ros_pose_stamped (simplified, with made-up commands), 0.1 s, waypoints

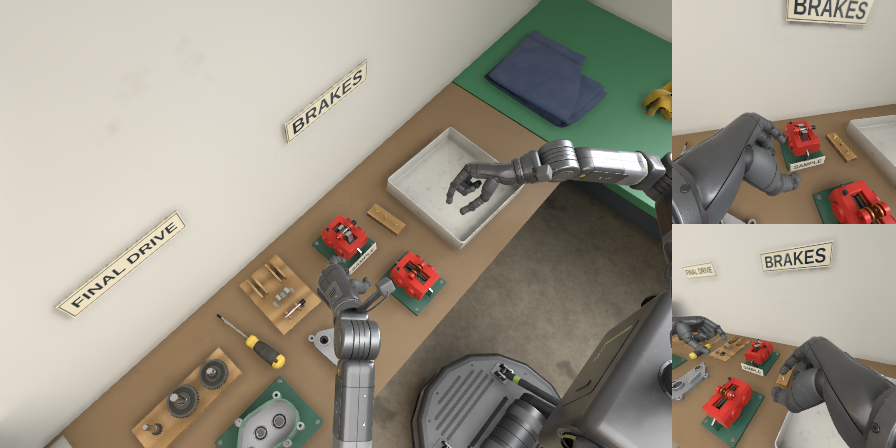R 475 -148 995, 6 70 -71, 98 9 18, 11, tips 15 28 124, 15 65 125, 6 44 75, -10 40 66, -22 39 60. L 545 123 964, 10 -63 -77, -99 -4 -9, 34, tips 15 -13 125, 15 -80 125, 7 -43 74, -10 -40 66, -21 -39 60. Base. Camera 310 411 1904, 32 -33 -89, -73 -69 -1
right_pose: {position: {x: 0.4745, y: -0.1480, z: 0.9955}, orientation: {x: -0.596, y: -0.706, z: -0.313, w: 0.221}}
right_gripper: {position: 0.0113}
right_thumb: {thumb_x: 0.0152, thumb_y: 0.0280, thumb_z: 0.1245}
right_index: {index_x: 0.0152, index_y: 0.0651, index_z: 0.1253}
right_middle: {middle_x: 0.0061, middle_y: 0.0435, middle_z: 0.0747}
right_ring: {ring_x: -0.0101, ring_y: 0.0399, ring_z: 0.0664}
right_little: {little_x: -0.0216, little_y: 0.0391, little_z: 0.0600}
left_pose: {position: {x: 0.5454, y: 0.1230, z: 0.9637}, orientation: {x: 0.667, y: -0.662, z: 0.275, w: 0.202}}
left_gripper: {position: 0.0335}
left_thumb: {thumb_x: 0.0150, thumb_y: -0.0130, thumb_z: 0.1246}
left_index: {index_x: 0.0147, index_y: -0.0798, index_z: 0.1254}
left_middle: {middle_x: 0.0065, middle_y: -0.0431, middle_z: 0.0741}
left_ring: {ring_x: -0.0095, ring_y: -0.0399, ring_z: 0.0663}
left_little: {little_x: -0.0210, little_y: -0.0392, little_z: 0.0599}
base: {forward: 0.0000, left: 0.0000, turn_left: 0.000}

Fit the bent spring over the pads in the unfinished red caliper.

right_pose: {position: {x: 0.4744, y: -0.1487, z: 0.9954}, orientation: {x: -0.596, y: -0.706, z: -0.313, w: 0.220}}
right_thumb: {thumb_x: 0.0153, thumb_y: 0.0280, thumb_z: 0.1245}
right_index: {index_x: 0.0146, index_y: 0.0655, index_z: 0.1254}
right_middle: {middle_x: 0.0060, middle_y: 0.0434, middle_z: 0.0748}
right_ring: {ring_x: -0.0101, ring_y: 0.0399, ring_z: 0.0666}
right_little: {little_x: -0.0208, little_y: 0.0394, little_z: 0.0594}
left_pose: {position: {x: 0.5584, y: 0.1391, z: 0.9606}, orientation: {x: 0.741, y: -0.572, z: 0.306, w: 0.175}}
left_gripper: {position: 0.0336}
left_thumb: {thumb_x: 0.0151, thumb_y: -0.0128, thumb_z: 0.1246}
left_index: {index_x: 0.0146, index_y: -0.0800, index_z: 0.1254}
left_ring: {ring_x: -0.0096, ring_y: -0.0399, ring_z: 0.0665}
left_little: {little_x: -0.0216, little_y: -0.0392, little_z: 0.0591}
base: {forward: 0.0005, left: 0.0004, turn_left: 0.000}
